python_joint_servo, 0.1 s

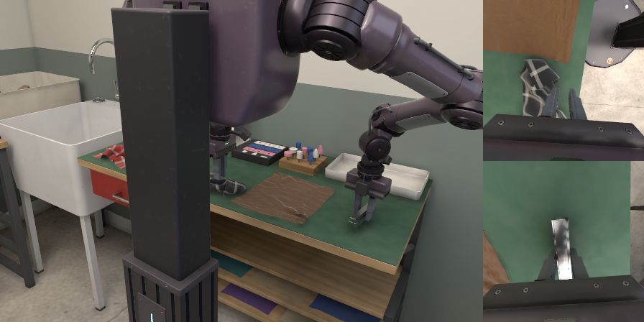R joints 55 45 -87 89 -65 -24 133, 429 -213 852, 1 0 -100, -9 -100 -1, 24. L joints 64 57 -104 120 -65 -30 61, 305 204 901, 1 0 -100, -100 -5 -1, 18. Torso joints 875. Base. Camera -565 -488 1404, 76 53 -38, 58 -81 2
right.servo_j([0.953, 0.785, -1.518, 1.559, -1.141, -0.420, 2.329])
right.gripper.move(0.024)
left.servo_j([1.118, 0.992, -1.807, 2.095, -1.127, -0.521, 1.066])
left.gripper.move(0.018)
torso.move(0.875)
base.move(0.000, 0.000, 0.000)

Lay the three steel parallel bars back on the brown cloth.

right.servo_j([0.960, 0.781, -1.518, 1.569, -1.154, -0.421, 2.316])
right.gripper.move(0.000)
left.servo_j([1.118, 0.993, -1.807, 2.095, -1.126, -0.522, 1.065])
